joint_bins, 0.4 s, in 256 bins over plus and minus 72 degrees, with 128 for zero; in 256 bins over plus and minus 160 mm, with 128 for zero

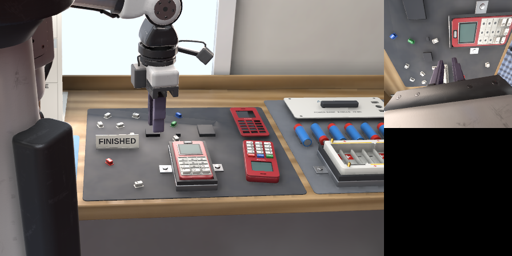R joints -59 102 98 107 80 79 1, 723 52 57, 0 -1 -100, -73 -68 1, 20. Torso joints 594. Base. Camera -142 -391 554, 82 35 -46, 42 -91 5

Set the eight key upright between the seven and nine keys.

123 122 126 112 131 133 227 46 128 128 128 128
